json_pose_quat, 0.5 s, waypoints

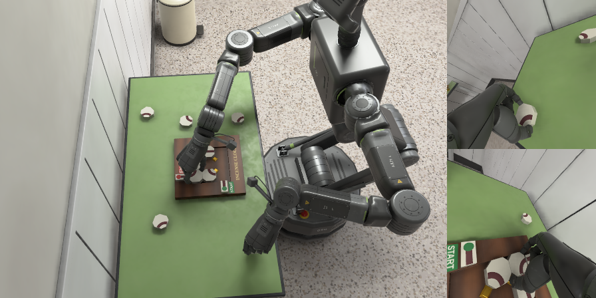R 572 231 835, 0 0 -100, 76 65 0, 34, tips 15 13 124, 15 78 125, 6 45 62, -10 43 56, -22 42 51. L 425 506 858, 0 0 -100, -74 -67 0, 29, tips 15 -15 124, 15 -75 125, 7 -44 64, -10 -41 57, -21 -41 52. Camera 589 907 2027, -9 -54 -84, -99 16 1
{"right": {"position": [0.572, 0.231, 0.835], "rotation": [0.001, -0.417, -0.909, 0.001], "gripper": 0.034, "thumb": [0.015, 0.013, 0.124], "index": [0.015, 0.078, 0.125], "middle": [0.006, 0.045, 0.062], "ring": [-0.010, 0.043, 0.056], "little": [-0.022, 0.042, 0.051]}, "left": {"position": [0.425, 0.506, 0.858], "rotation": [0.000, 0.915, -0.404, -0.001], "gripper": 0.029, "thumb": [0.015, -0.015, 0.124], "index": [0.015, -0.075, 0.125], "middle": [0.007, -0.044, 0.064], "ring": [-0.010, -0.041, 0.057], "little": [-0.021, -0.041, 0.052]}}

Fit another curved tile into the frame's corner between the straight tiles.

{"right": {"position": [0.583, 0.208, 0.859], "rotation": [0.001, -0.447, -0.895, 0.001], "gripper": 0.050, "thumb": [0.015, 0.001, 0.124], "index": [0.015, 0.091, 0.125], "middle": [0.006, 0.044, 0.073], "ring": [-0.010, 0.041, 0.064], "little": [-0.022, 0.040, 0.056]}, "left": {"position": [0.457, 0.400, 0.867], "rotation": [-0.001, 0.777, -0.630, 0.001], "gripper": 0.014, "thumb": [0.016, -0.028, 0.123], "index": [0.016, -0.063, 0.123], "middle": [0.007, -0.045, 0.063], "ring": [-0.010, -0.044, 0.055], "little": [-0.022, -0.042, 0.051]}}
